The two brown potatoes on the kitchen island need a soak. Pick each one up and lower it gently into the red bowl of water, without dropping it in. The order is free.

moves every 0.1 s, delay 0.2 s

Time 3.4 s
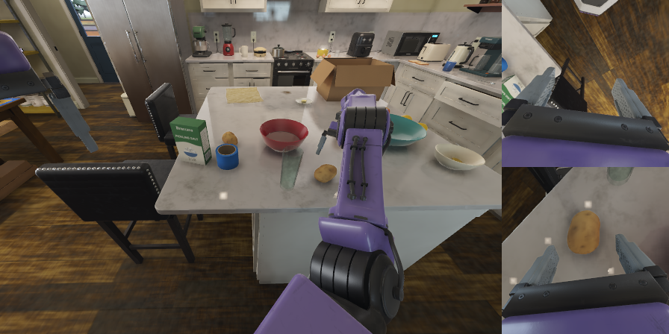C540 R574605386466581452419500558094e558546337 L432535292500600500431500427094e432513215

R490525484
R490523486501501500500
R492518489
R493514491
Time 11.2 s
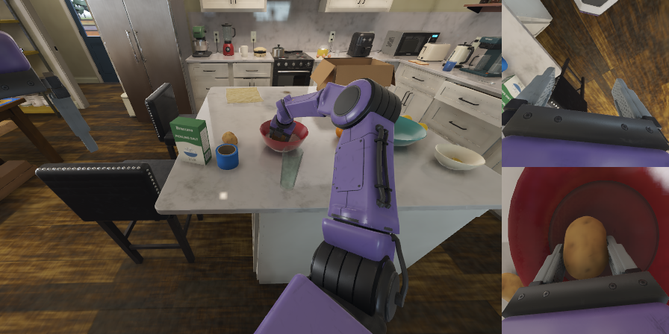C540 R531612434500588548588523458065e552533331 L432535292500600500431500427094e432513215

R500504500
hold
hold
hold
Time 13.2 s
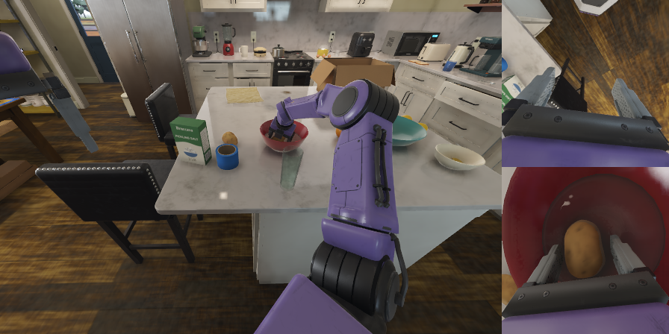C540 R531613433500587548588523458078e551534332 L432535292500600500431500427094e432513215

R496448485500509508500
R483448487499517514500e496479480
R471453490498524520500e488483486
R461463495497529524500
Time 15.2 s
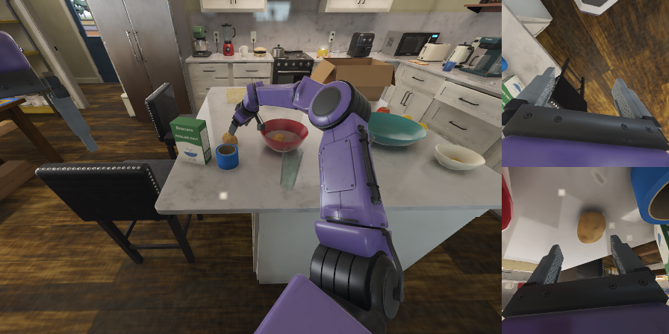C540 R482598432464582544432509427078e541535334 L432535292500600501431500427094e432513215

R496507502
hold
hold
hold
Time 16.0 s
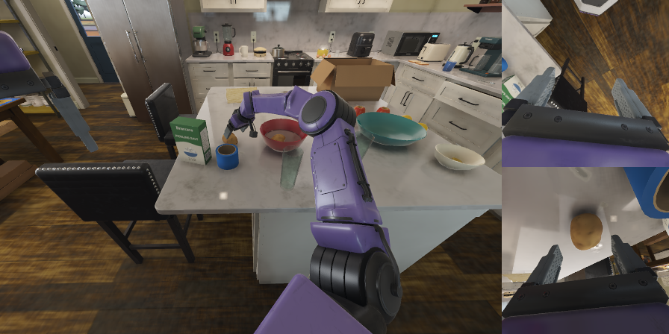C540 R478605434461581544425500434090e538541338 L432535292500600500431500427094e432513215

R488526514
R490523513
R491518510
R492513507
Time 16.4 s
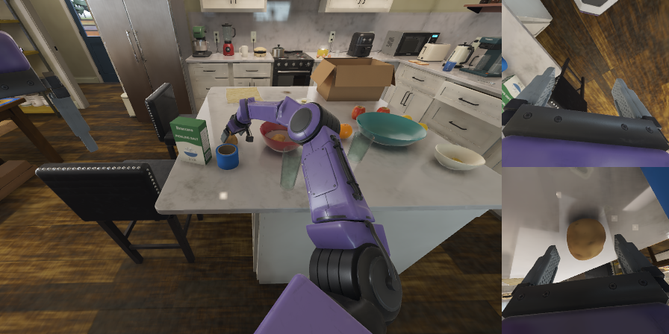C540 R474613439461581544425500434090e534548341 L432535292500600500431500427094e432513215

R495508504
hold
hold
hold
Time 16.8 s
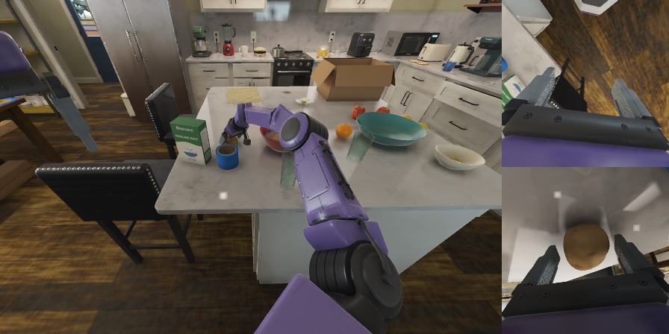C540 R472617441461581544425500434090e529554343 L432535292500600500431500427094e432513215

hold
R500499500500500500496
R500500500
R500500500500500500496
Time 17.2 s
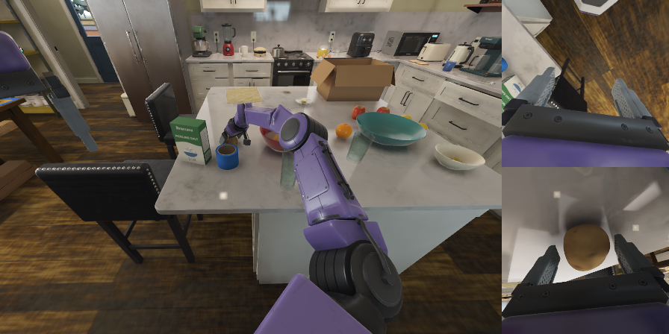C540 R472617441461581544425500434090e529555343 L432535292500600500431500427094e432513215

R500500500500500500496
R500500500500500500496
R500499500500500500496
R500500499500500500496
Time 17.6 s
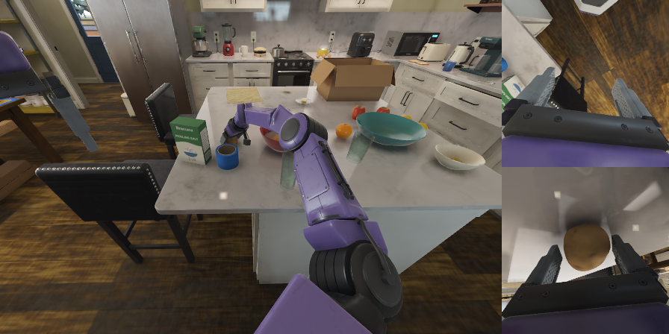C540 R472617441461581544425500434080e529555343 L432535292500600500431500427094e432513215

R500499499500500500496
R500500499500500500496
R500499500500500500496
R500500500500500500496
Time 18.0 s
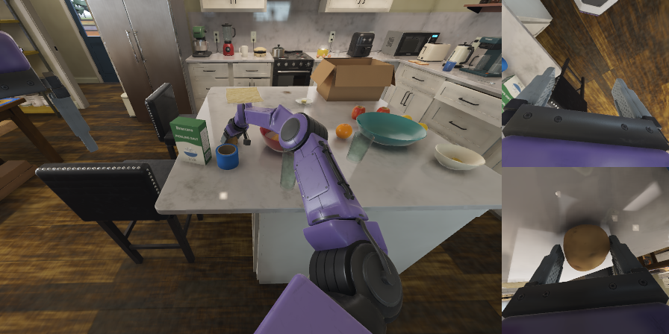C540 R472617441461581544425500434072e529555343 L432535292500600500431500427094e432513215

R500500500500500500496
R500500500500500500496
R500500500500500500496
hold
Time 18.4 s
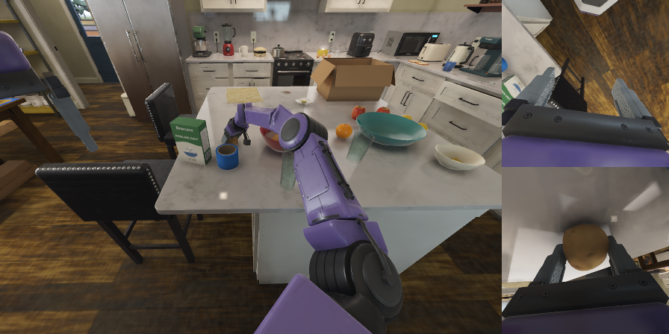C540 R472617441461581544425500434065e529555343 L432535292500600500431500427094e432513215

R500500500500500500496
hold
R500500500500500500505
hold
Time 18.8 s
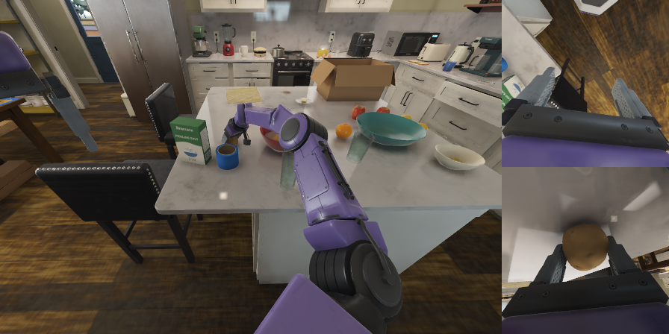C540 R472617441461581544425500434065e529555343 L432535292500600500431500427094e432513215

hold
R500491500
R501480500500500499500
R508462499499500496500
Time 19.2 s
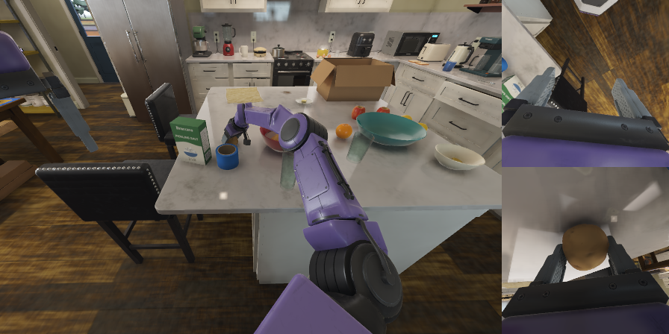C540 R472617441461581544425500434065e529555343 L432535292500600500431500427094e432513215

R517450496499501493500
R529444493498501489500
R540445491498502486500
R549450491497502483500
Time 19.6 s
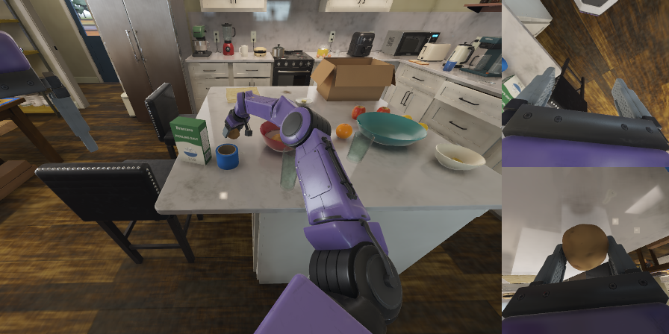C540 R475605441465583543425503434065e529550342 L432535292500600500431500427094e432513215

R555455490496502481500
R561461489495502479500
R565466488495503477500
R568473488495503476500
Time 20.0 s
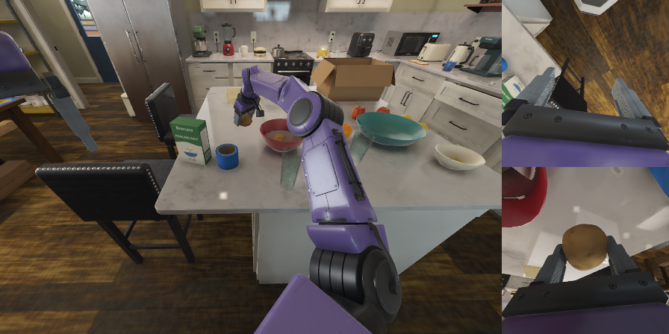C540 R491589438483590541426515435065e532541338 L432535292500600500431500427094e432513215

R571481488496503476500e504484490
R573491488496503477500e508484490
R573500489496503479500e511486491
R569511490496502481500
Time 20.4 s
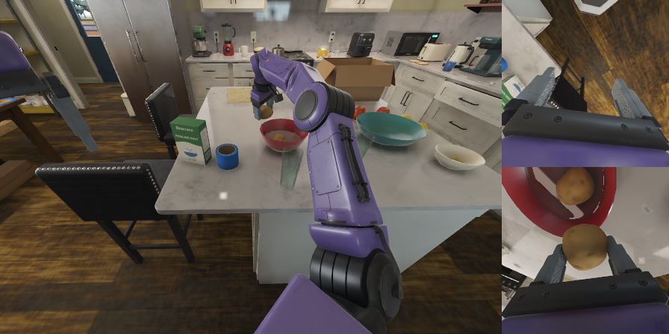C540 R515580434509593536430532436065e534535334 L432535292500600500431500427094e432513215

R562521493496502484500
R545526496497501488500
R528525499498501492500
R512518500
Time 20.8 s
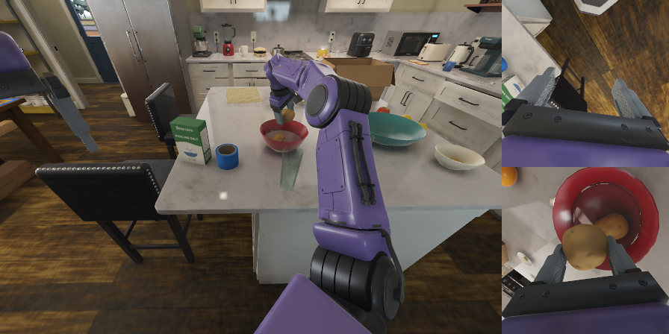C540 R537585431529590532436543436065e538531332 L432535292500600500431500427094e432513215

hold
hold
hold
hold
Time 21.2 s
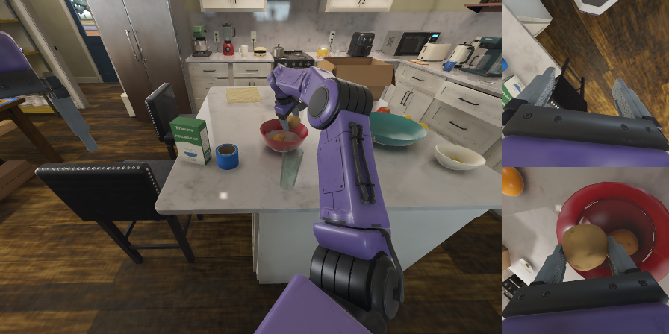C540 R542591431534589530438546436065e540532332 L432535292500600500431500427094e432513215

hold
hold
R504506502500500499500
R508515504499500498500
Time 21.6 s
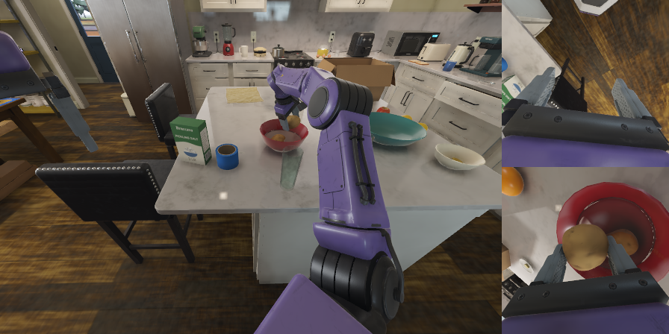C540 R542591431534589530438545436065e539532332 L432535292500600500431500427094e432513215

R512525505498500497500
R512530506498500497500
R509532506
R506529504499499499500
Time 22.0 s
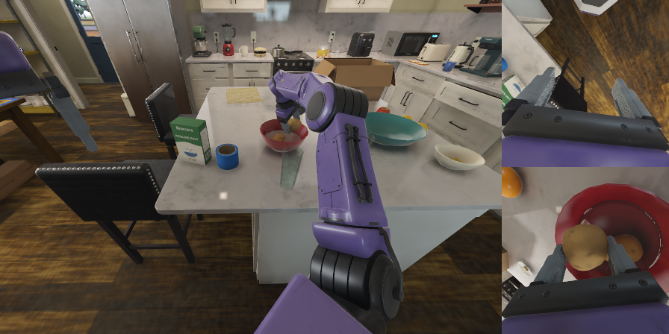C540 R545596433536589529439546435065e540535334 L432535292500600500431500427094e432513215

R502524502
R500519501
R498516501
R498515501
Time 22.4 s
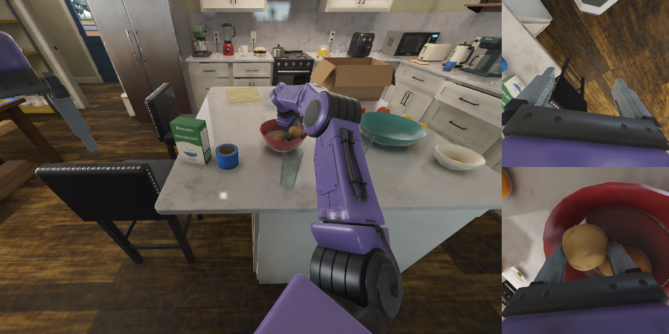C540 R547606434537589528440546434065e540540337 L432535292500600500431500427094e432513215

R497515500
R497513500
R497509500
hold
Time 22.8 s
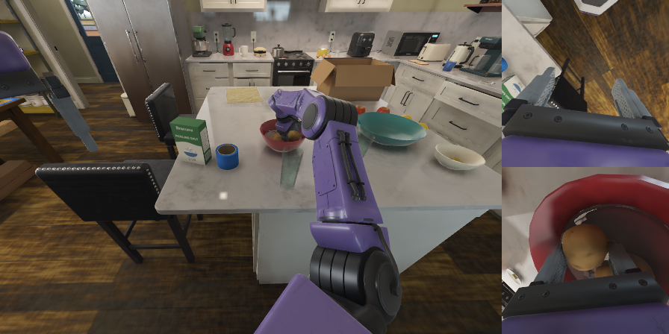C540 R546612435537589528440546434065e540542339 L432535292500600500431500427094e432513215

hold
hold
hold
R500502500500500500513
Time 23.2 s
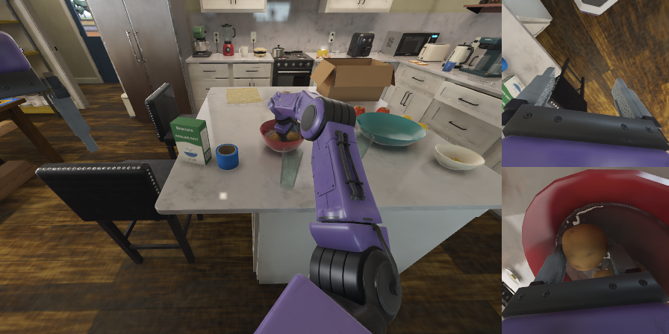C540 R546613435537588529440546434065e539543340 L432535292500600501431500427094e432513215

hold
hold
hold
hold
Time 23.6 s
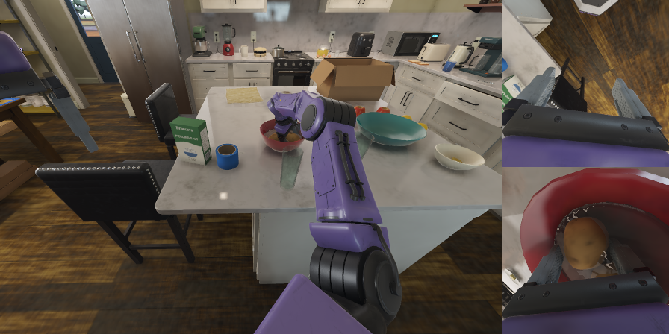C540 R545613435537588529440546434078e539543339 L432535292500600500431500427094e432513215

hold
hold
hold
R498494498
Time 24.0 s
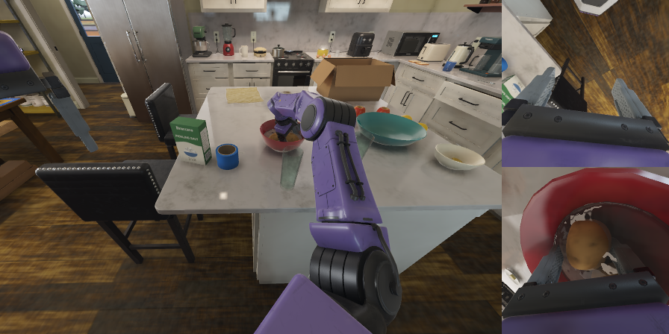C540 R546613435537588529440546434078e539543339 L432535292500600500431500427094e432513215

R495487496
R492479493
R489473490
R486464486e493476486
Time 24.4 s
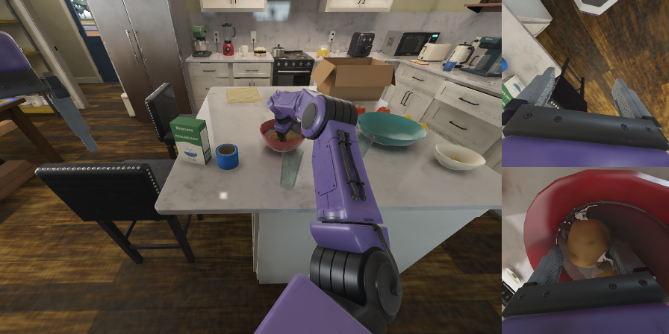C540 R545611434537588529440546434078e539542338 L432535292500600500431500427094e432513215

R484456482
R487452476
R491453469
R497458464
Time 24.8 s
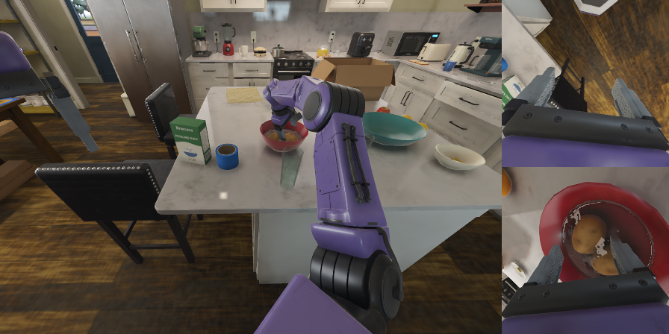C540 R540599429537588529441546434078e538534334 L432535292500600500431500427094e432513215

R502464462499501500500
R504473468
R504482475
R503491486
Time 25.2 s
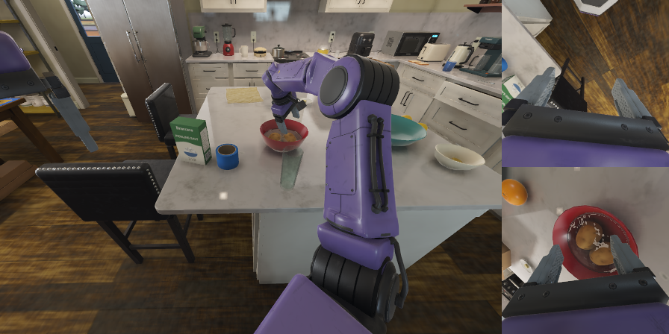C540 R539585418537588529440546434078e540522324 L432535292500600500431500427094e432513215

R501497494
hold
hold
hold
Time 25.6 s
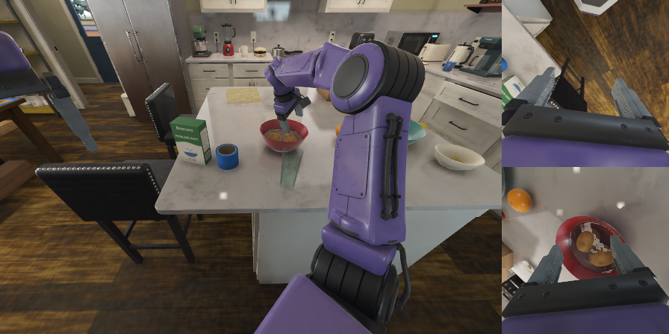C540 R540581413537588528440546434078e542518318 L432535292500600500431500427094e432513215

hold
hold
hold
hold
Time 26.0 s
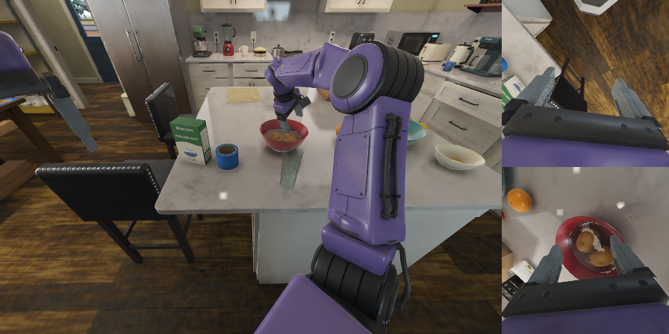C540 R540581413537588528440546434078e542518318 L432535292500600500431500427094e432513215

hold
hold
hold
hold
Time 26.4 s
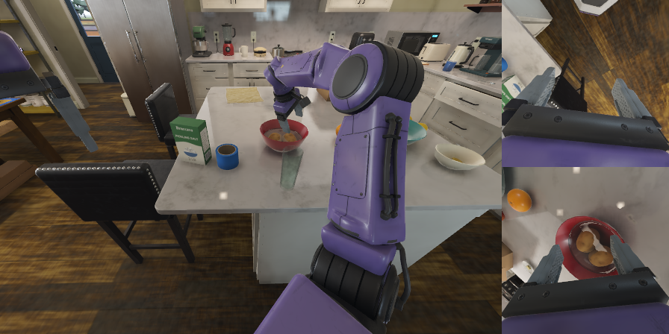C540 R540581413537588528440546434078e542518318 L432535292500600500431500427094e432513215

hold
hold
hold
hold
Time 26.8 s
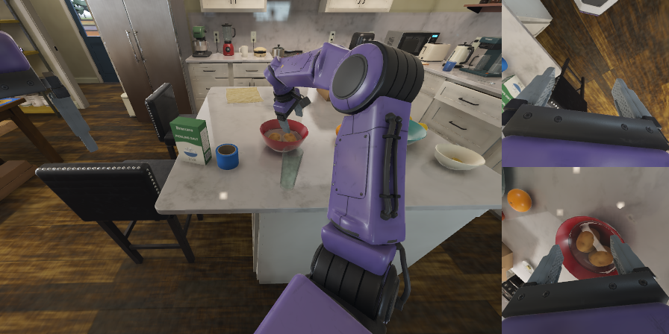C540 R540581413537588528440546434078e542518318 L432535292500600500431500427094e432513215

hold
hold
hold
hold
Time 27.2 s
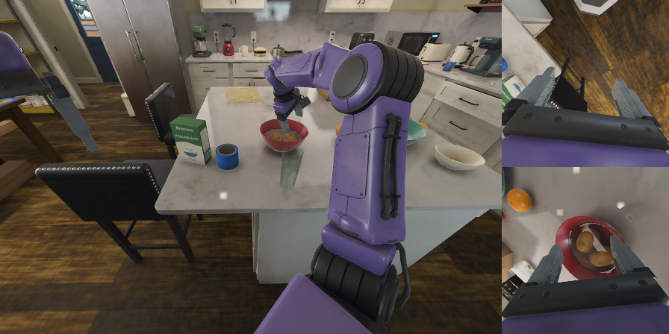C540 R540581413537588528440546434078e542518318 L432535292500600500431500427094e432513215

done
